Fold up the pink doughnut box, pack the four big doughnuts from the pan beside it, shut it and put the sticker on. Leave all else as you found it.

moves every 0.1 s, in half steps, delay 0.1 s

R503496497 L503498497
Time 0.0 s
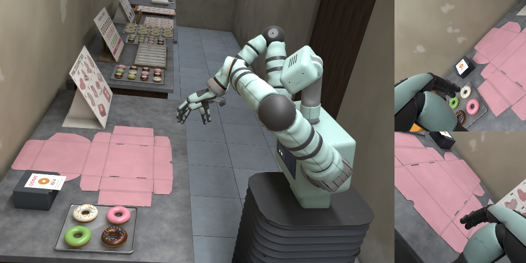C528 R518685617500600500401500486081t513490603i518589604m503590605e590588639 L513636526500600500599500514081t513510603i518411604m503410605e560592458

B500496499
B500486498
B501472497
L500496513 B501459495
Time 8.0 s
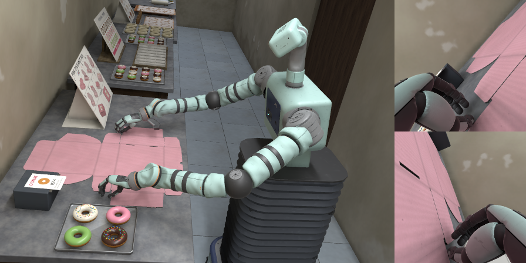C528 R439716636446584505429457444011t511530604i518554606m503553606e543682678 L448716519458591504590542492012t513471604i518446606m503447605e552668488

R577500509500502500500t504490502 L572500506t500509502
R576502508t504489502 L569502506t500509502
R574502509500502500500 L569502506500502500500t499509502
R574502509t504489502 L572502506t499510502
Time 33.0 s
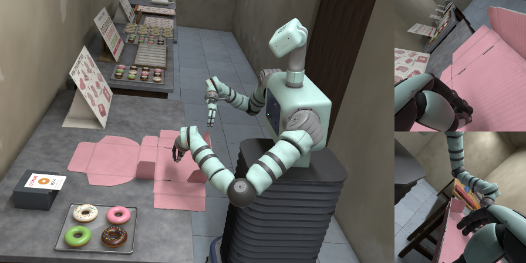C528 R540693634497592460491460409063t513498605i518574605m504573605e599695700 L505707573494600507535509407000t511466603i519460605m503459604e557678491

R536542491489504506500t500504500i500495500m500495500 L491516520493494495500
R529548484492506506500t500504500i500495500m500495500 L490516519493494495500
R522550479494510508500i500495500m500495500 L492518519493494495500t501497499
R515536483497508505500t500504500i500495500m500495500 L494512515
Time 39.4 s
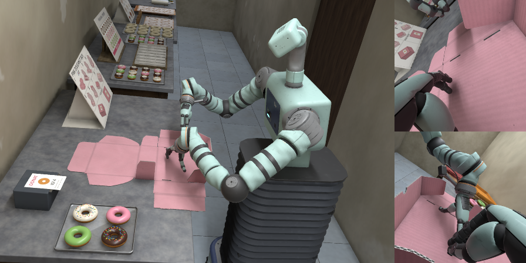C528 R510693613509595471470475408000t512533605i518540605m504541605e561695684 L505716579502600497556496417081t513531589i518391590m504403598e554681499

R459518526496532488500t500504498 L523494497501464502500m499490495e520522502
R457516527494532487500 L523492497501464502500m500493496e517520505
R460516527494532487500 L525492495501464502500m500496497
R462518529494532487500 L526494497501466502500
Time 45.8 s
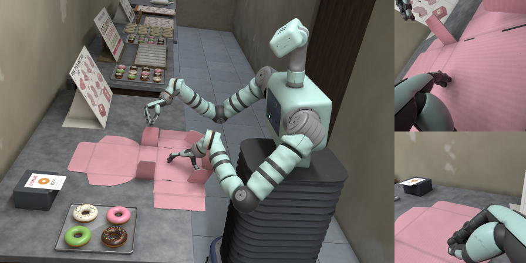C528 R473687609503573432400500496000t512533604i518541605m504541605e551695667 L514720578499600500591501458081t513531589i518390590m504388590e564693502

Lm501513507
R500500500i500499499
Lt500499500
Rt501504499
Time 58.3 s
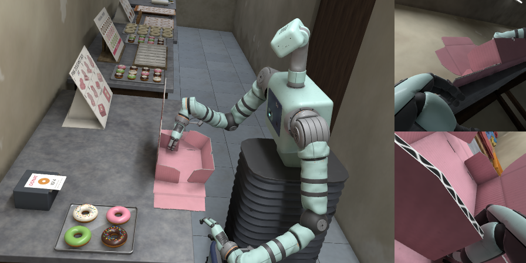C528 R497716609475597506474499403000t514529605i518539604m504540604e565704667 L537734509456552574547583470046t513490604i518432605m503431605e624707499

L480474548494510502500
L491440523489512499500
L497426515486514499500
L495424517487514500500
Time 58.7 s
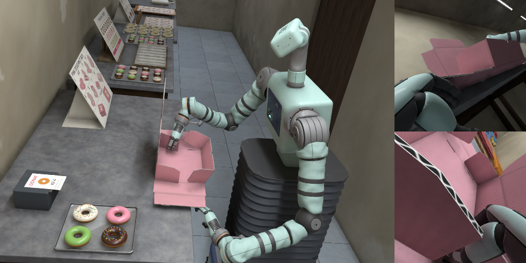C528 R497716609475597506474499403000t514529605i518539604m504540604e565704667 L533729520461554575543582463046t513490604i518432605m503432605e622708501

L492426519487514500500
L487428526486516501500
L485430533484520503500
L482434538484522503500
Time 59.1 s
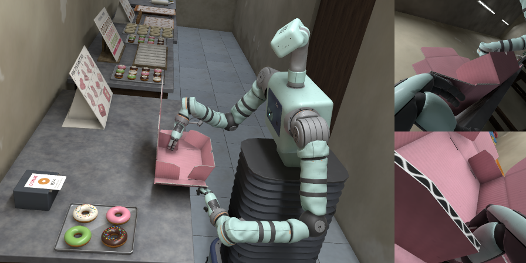C528 R497716609475597506474499403000t513529605i518538604m504540604e565704667 L531713524469562572538578450045t513490604i518432605m503432605e621704493

L476440543484520503500m500498500
L471446547483520504500
L466458553481522505500
L460468558478520505500
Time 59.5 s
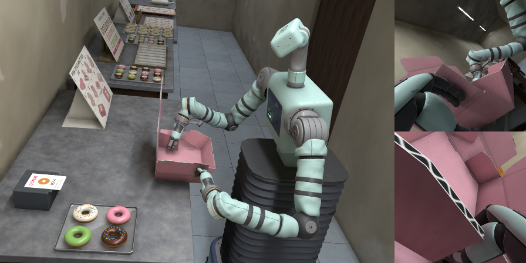C528 R497716609475597506474499403000t513529605i518538604m504540604e565704667 L527701533479571568527571435045t513490604i518432605m503432605e610700485

L458472560477518506500
L459476557477518506500
L462488549472514507500i500499500
L466500541468508508500
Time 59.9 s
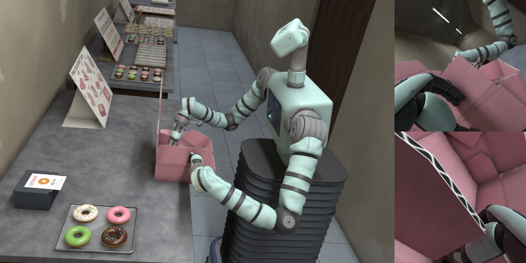C528 R497716609475597506474500403000t513529605i518539604m504540604e565704667 L518695545486581557513559420046t513490604i518433605m503431605e591695483

L468508537465506508500i500496500
L468516534464506506500i500493500e445484514
L470526530464502503500i500491501
L475532526464500501500i499491501m500501500
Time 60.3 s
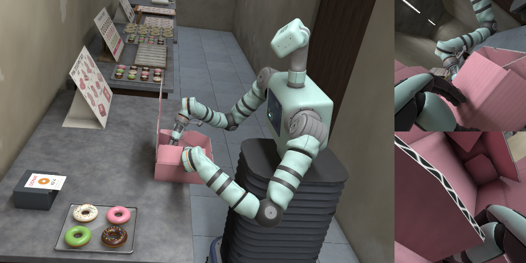C528 R497716609475597507474500403000t512529605i518539604m504540604e565704667 L512697551484592536504537407044t513490604i518436604m503431605e577690484

L484528515476498499500i499492501
L492518506
hold
Li500501500
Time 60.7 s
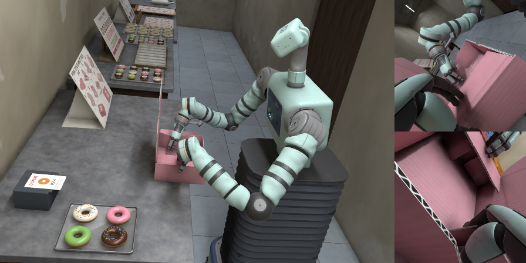C528 R497716609475597506474499403000t512529605i518539604m504540604e565704667 L508700554483596521504522403048t513490604i517427605m504431604e571687486

Li500502501m499500502
L497508500
L497504497i500504500
L498502494m499500502
L497500497i501505500
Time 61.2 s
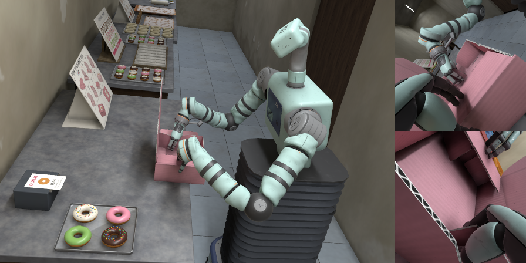C528 R497716609475597506474499403000t512529605i518539604m504540604e565704667 L508700554483596521504522403048t513490604i517427606m504431605e571687486

Li501505500
L499502498
Li500504499
L500502500i500505500
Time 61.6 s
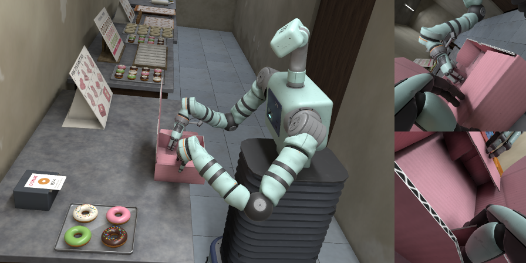C528 R497716609475597506474499403000t513529605i518539604m504540604e565704667 L508699554483596521505522402047t513490604i518430606m503431606e571686485

hold
Li500504500
Lm501500499
L500508500
L500512500
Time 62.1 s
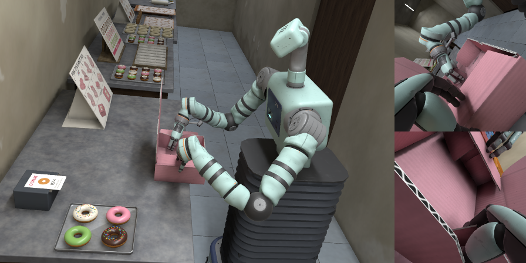C528 R497716609475597506474499403000t513529605i518539604m504540604e565704667 L508699554483596521505522402046t513490604i518431605m503432606e570686485

L500516500i500504500
L499516498
hold
L499512498497500500500i500507500
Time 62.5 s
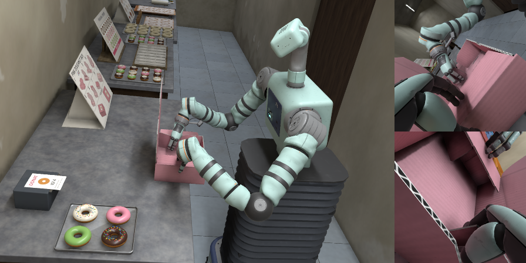C528 R497716609475597506474499403000t513529605i518539604m504540604e565704667 L508700554483596521505522403048t513490604i518429605m504431605e571687485

Li500508500
hold
L499510498i500509500
L499504498m499502500
L499500498i500510500
Lm500501500
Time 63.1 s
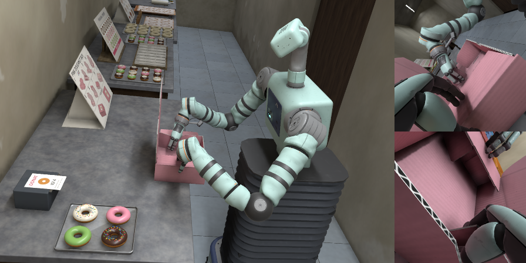C528 R497716609475597506474499403000t513529605i518539604m504540604e565704667 L508700554483596521504522403046t513490604i518432605m503432605e571686485

L500500500
Lm500499500
L502500499i500504500m500499500
Li500503500
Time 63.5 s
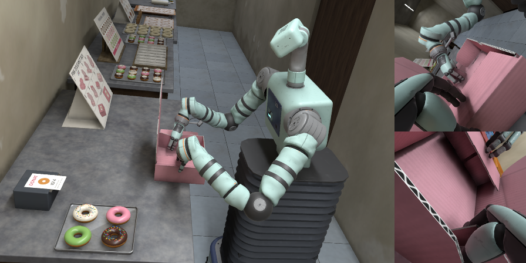C528 R497716609475597506474499403000t513529605i518539604m504540604e565704667 L508699554483596520505521402044t513490604i518435605m503432605e570686485

L500500500i500502500
Li500501499
L500502500
L500508500i500499500
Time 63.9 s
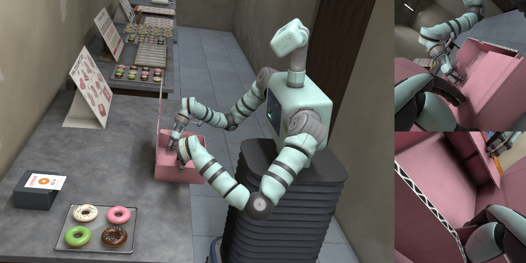C528 R497716609475597506474499403000t513529605i518539604m504540604e565704667 L508699554483596520505521402044t513490604i518435605m503431605e570686485

L500512500
L500514500i500499500
L500514500i500499500
Li500498500
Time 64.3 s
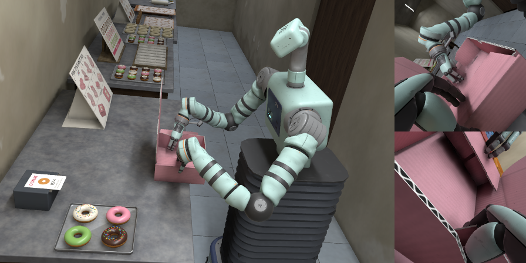C528 R497716609475597506474499403000t513529605i518539604m504540604e565704667 L508700553483596521505522403045t513490604i517434605m503431605e571686485

Li500498501
hold
hold
L499502506
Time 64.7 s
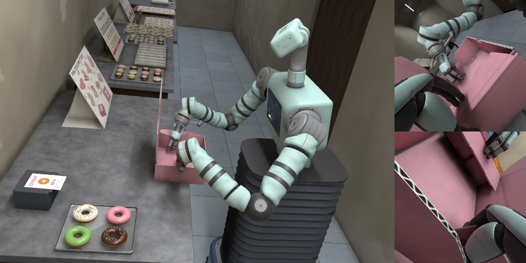C528 R497716609475597506474499403000t513529605i518539604m504540604e565704667 L508701553483596521505522403047t513490604i517430605m503431605e571687485

L499500508i501501500
L499500506i501501500
L500500503i501501500
L501498502
